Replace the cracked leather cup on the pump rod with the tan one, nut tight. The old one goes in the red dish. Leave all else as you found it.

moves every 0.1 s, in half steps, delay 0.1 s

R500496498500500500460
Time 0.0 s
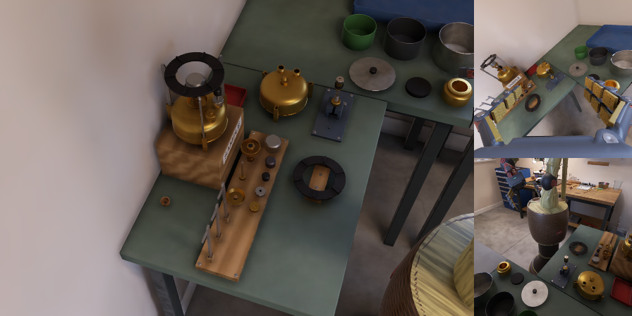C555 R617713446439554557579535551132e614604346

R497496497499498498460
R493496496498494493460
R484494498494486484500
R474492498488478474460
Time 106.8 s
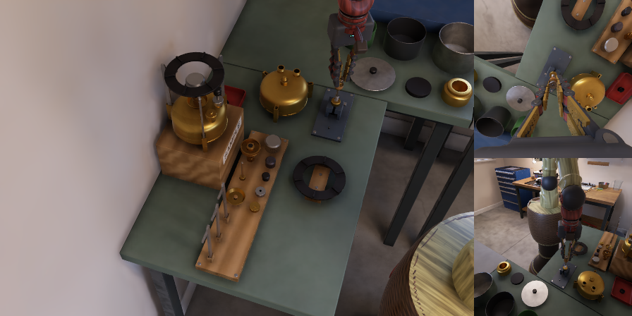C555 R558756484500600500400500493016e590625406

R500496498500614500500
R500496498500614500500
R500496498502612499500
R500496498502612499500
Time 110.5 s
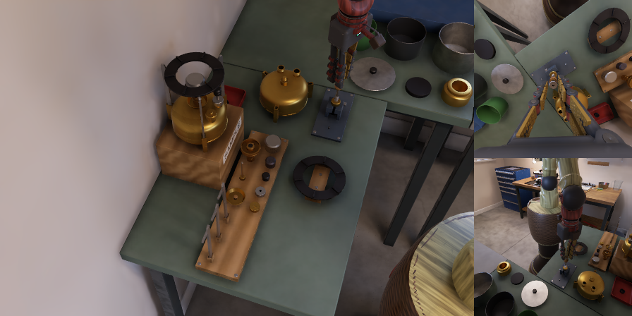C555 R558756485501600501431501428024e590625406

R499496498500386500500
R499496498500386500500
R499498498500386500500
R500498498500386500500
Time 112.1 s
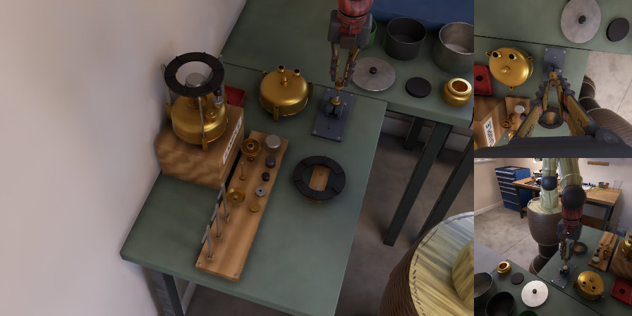C555 R558756485501600500596499472016e589625406

R500498498502614500495
R500498498502614500500
R500498498500614500500
R500498498500614500500
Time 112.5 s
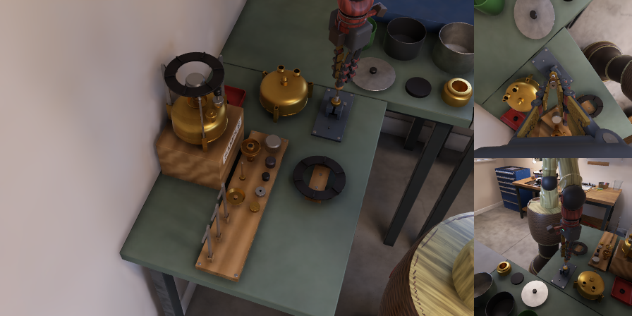C555 R558756485501600501554500416016e590625406

R500498498500614500500
R500498498500614500500
R500498498502614500500
R500498498502614500500
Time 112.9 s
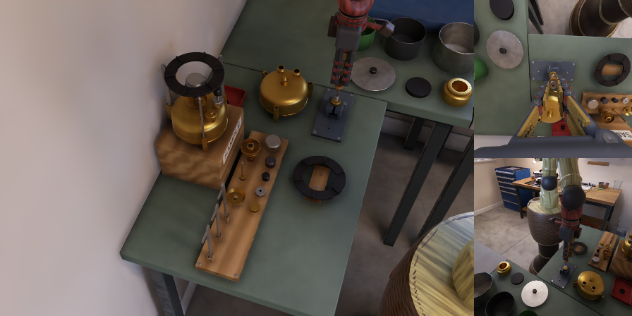C555 R558756485501600500464500407016e590625406

R500498498500614500500
R500498498500614500500
R500498498500614500500
R500498498502614500500
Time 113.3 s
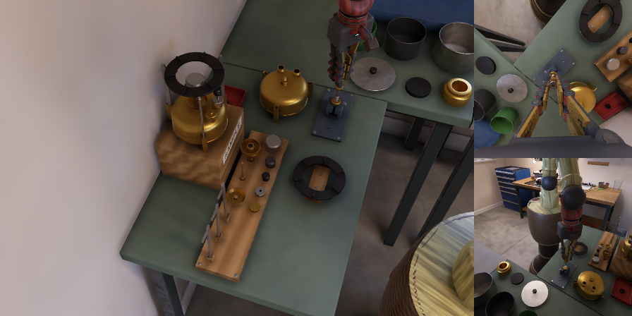C555 R558757485501600500411501454016e590625406

R500496498502614500500
R500496498502614500500
R500496498500614500500
R500496498500612500500
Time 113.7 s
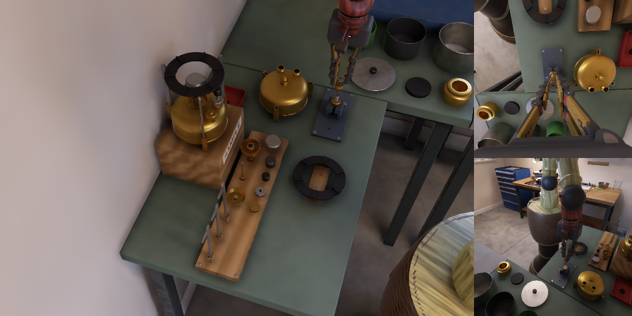C555 R558757484501600500406500534016e590625406

R500496498502612500500
R500496498502614499500
R500496498502614499500
R500496498500614500500
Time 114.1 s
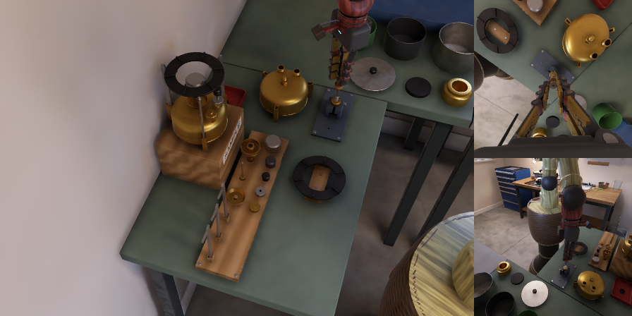C555 R558757484501600500471500596016e590625406

R500496498502614500500
R500496498502614500500
R500498498500610500500
R500498498500592500500
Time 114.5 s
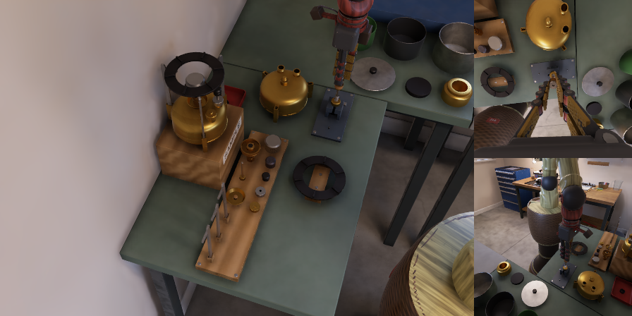C555 R558757484500600501550499586016e590625406

R500496498500566500510
R500496498500536500508
hold
hold
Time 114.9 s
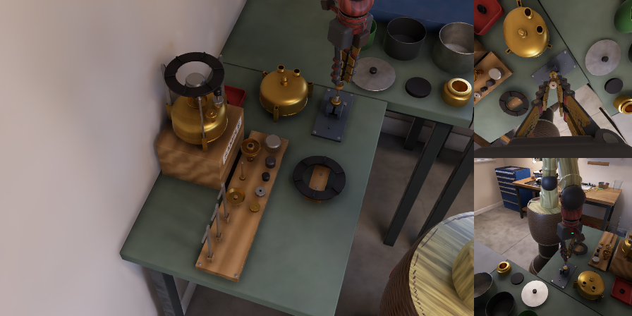C555 R558757485500600500581500559016e590625406

hold
R501498496
hold
hold
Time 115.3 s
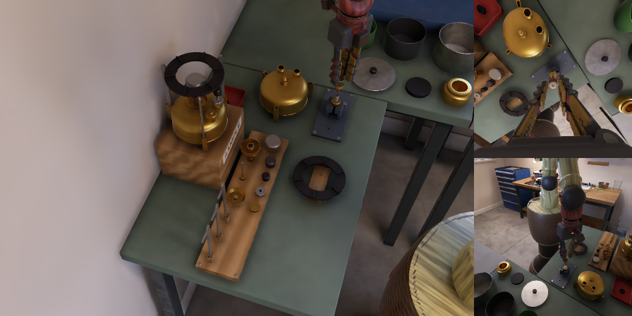C555 R558757485500600500581500559024e590625406

hold
R500496498500478500500
R500496498500450500500
R501496496502420500500
R501496496502400500500
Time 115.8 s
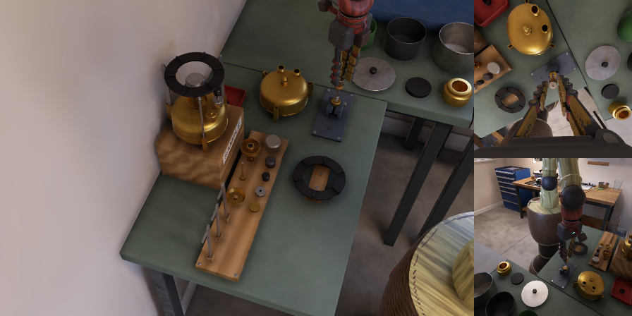C555 R558757485500600500570500572024e590625406

R501496496500390500500
R500496498500386500500
R500498498500386500500
R500496498500386500500
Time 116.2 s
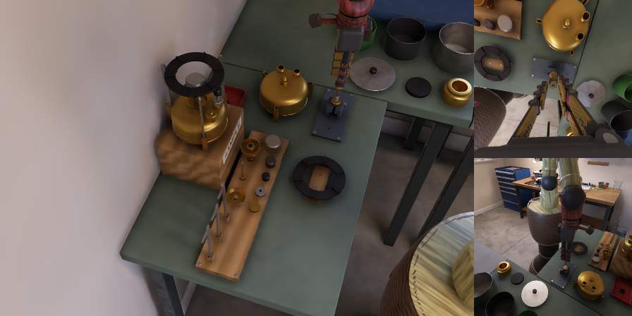C555 R558757484500600501511499599024e590625406

R500496498500386500500
R500496498500386500500
R503496497500386500500
R500496498500386500500
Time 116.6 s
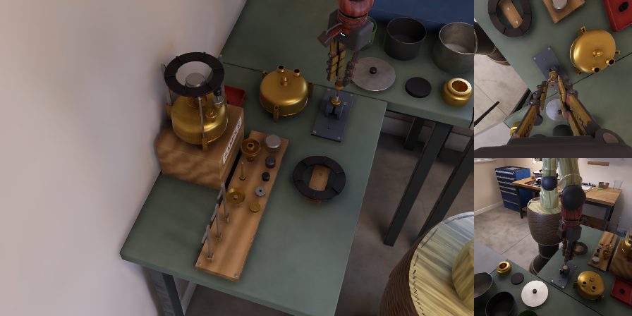C555 R558757485500600501426500568024e590625406

R500496498500386500500
R500498498500386500500
R500498498500388500500
R500496498500388500500
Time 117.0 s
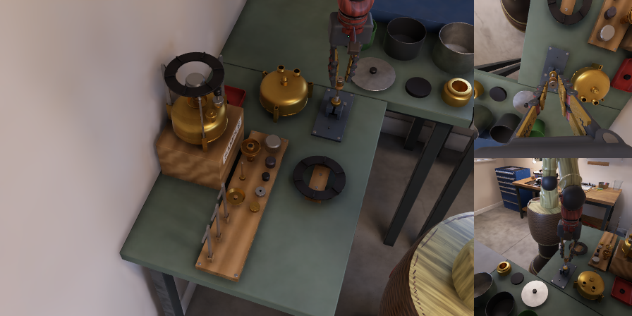C555 R558757485500600501400500491024e590625406

R500496498500386500500
R500496498500386500500
R500496498500386500500
R500496498500386500500
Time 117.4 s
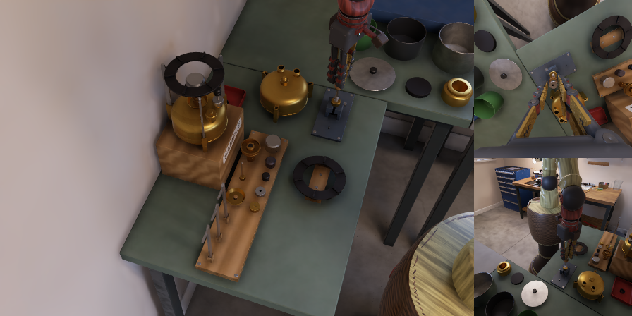C555 R558757485500600501431501428024e590625406

R499496498500386500500
R499498496500386500500
R499498496500386500500
R501496496500386500500
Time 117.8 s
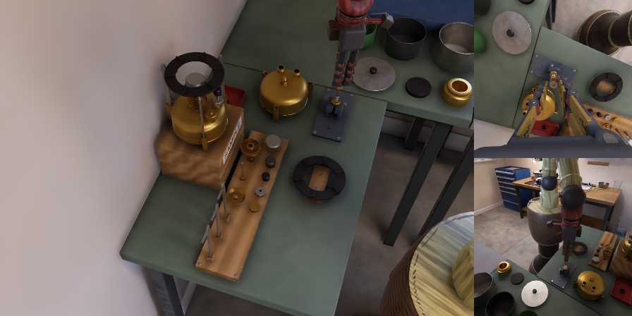C555 R558757485500600500517500401024e590625406

R500496498500386500500
R500496498500386500500
R499498496500388500500
R499496496500390500488
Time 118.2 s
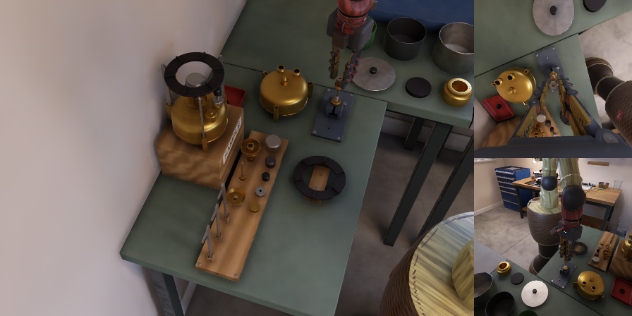C555 R558757485501600500584500446024e589625406

R501496496500408500500
R500496498500438502500
R500496498500488502500
R500496498500536500500
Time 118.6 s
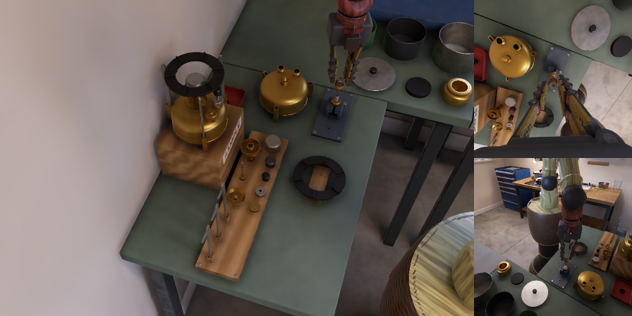C555 R558757485501600500600499508024e589625406

R501496496500576498500
R500498498502600500500
R500498498502612500500
R500496498500614500495
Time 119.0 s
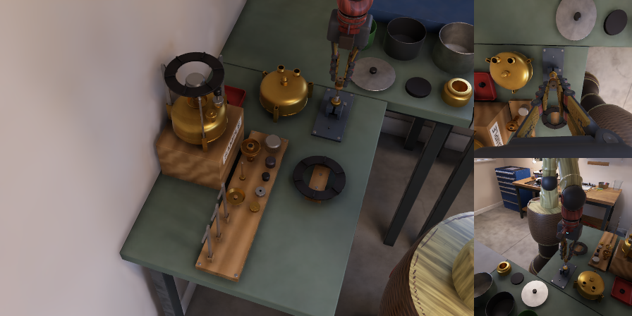C555 R558757485500600501593500463016e590625406

R500496498500614500500
R500496498500614500500
R500496498500614500500
R500496498500614500500
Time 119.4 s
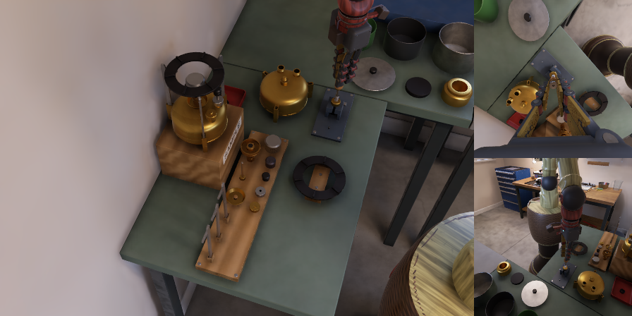C555 R558757485500600501535500406016e590625406

R500496498500614500500
R500496498500614500500
R500498498500614500500
R500498498502614500500
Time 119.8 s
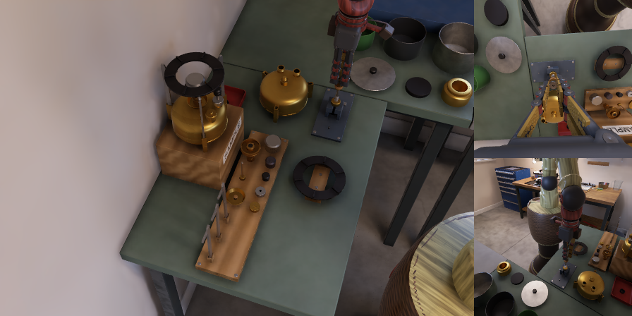C555 R558757485500600500464500407016e590625406

R500498498502614500500
R500496498500614500500
R500496498500614500500
R500496498500614500500
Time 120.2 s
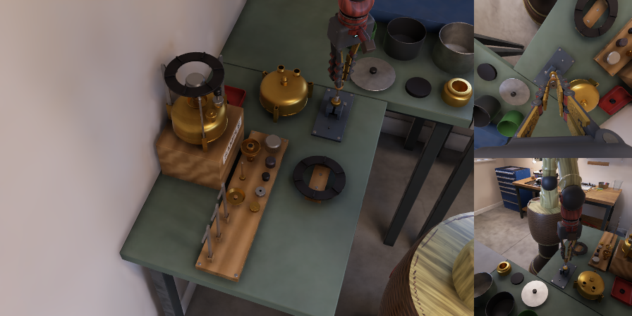C555 R558757484500600500404500473016e590625406

R500496498502614500500
R500496498502614499500
R500496498500612498500
R500496498500612500500
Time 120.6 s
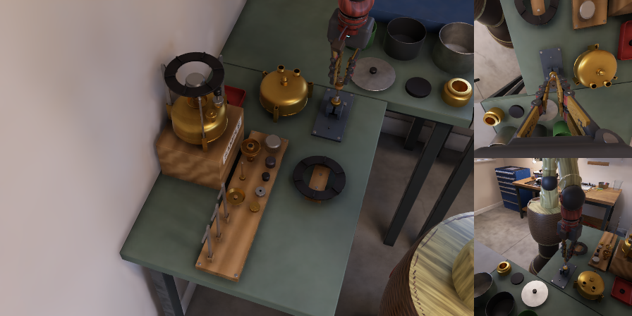C555 R558757484501600501415500553016e590625406

R500496498502614500500
R500496498502614500500
R500496498502614500500
R500496498500614500500
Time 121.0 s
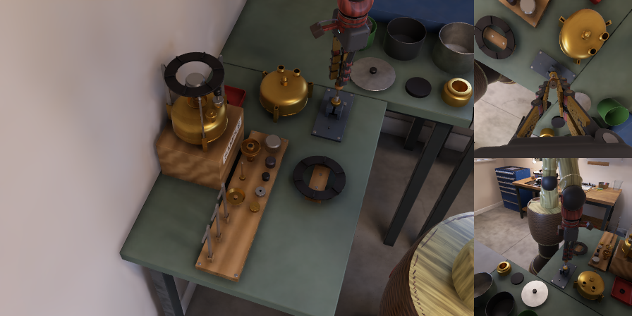C555 R558757484501600500471500596016e590625406

R500496498500614500500
R500496498500610498500
R500496498500592498500
R500496498502566500510
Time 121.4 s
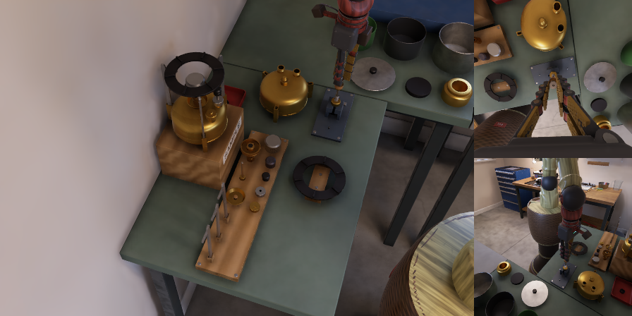C555 R558757484500600500559500581016e590625406

R500496498502536500508
hold
hold
R501498496500500500500
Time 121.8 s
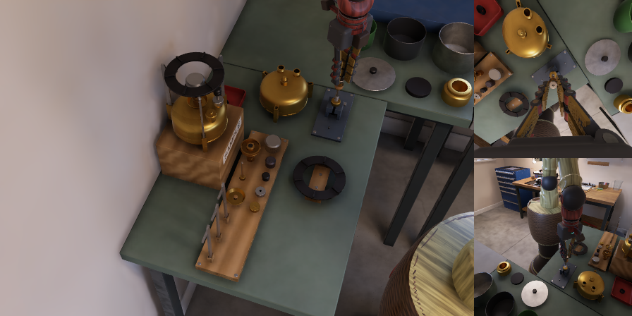C555 R558757485500600501581499559021e590625406

hold
hold
R500496498
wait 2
R500496498500476500500
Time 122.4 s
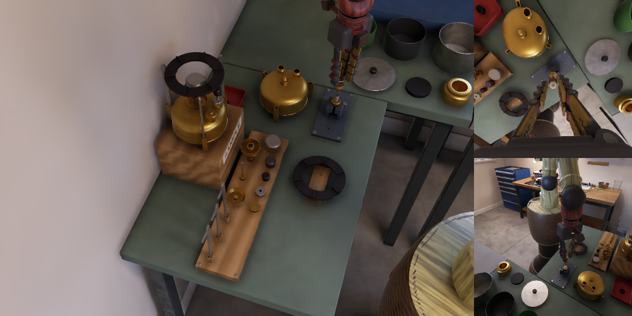C555 R558757485500600501581499559024e590625406

R501496496500450500500
R501496496500420500500
R501498496500400500500
R500496498500390500500
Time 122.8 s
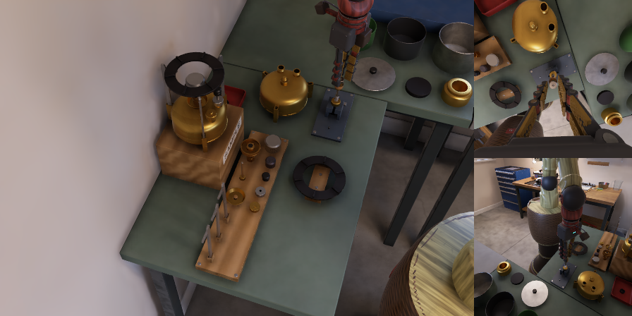C555 R558757484500600500564499576024e590625406

R500496498500386500500
R500496498500386500500
R501498496500386500500
R501496496500386500500
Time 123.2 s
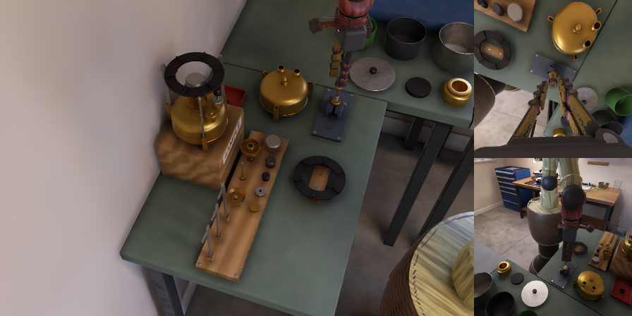C555 R558757485501600501490499599024e590625406

R500496498500386500500
R500496498500386500500
R502498499500386500500
R502496499500386500500
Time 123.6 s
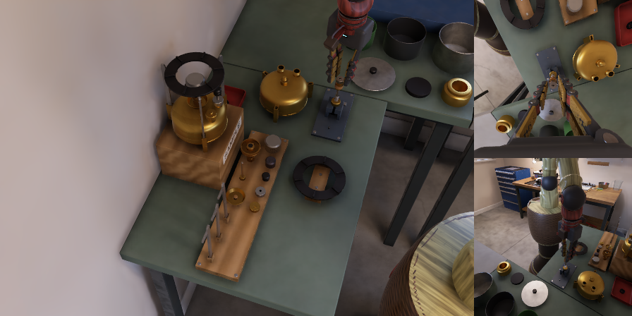C555 R558757484501600501414500551024e590625406

R500496498500386500500
R500496498498386500500
R500496498498388500500
R500496498500388500500
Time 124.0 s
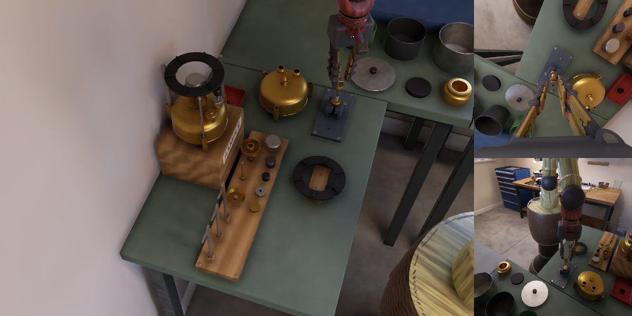C555 R558757485501600501404501471024e590625406

R499498498500386500500
R499498496500386500500
R500496498500386500500
R500496498500386500500
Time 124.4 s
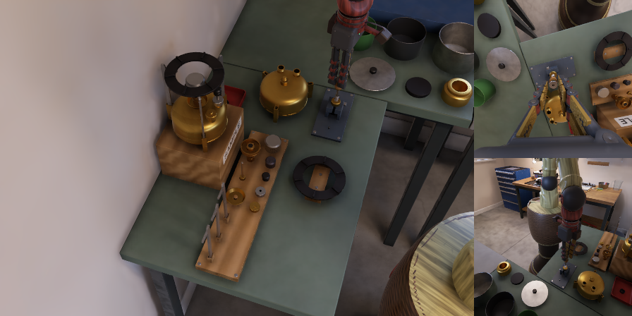C555 R558757485501600500456501410024e589625406

R500496498500386500500
R499496496500386500500
R499496496500386502500
R499496498500386502500
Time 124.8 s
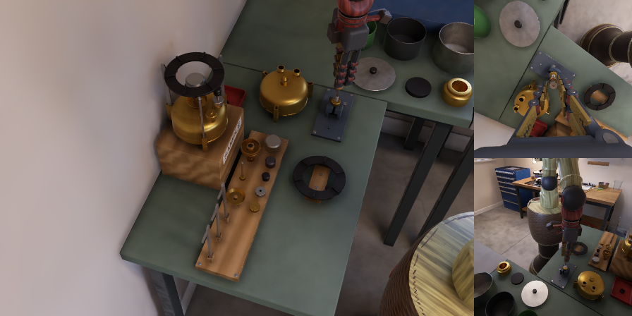C555 R558757485501600501537500407024e589625406

R500498498500386500500
R501498496500386500500
R501496496500390500500
R501496496500410500500
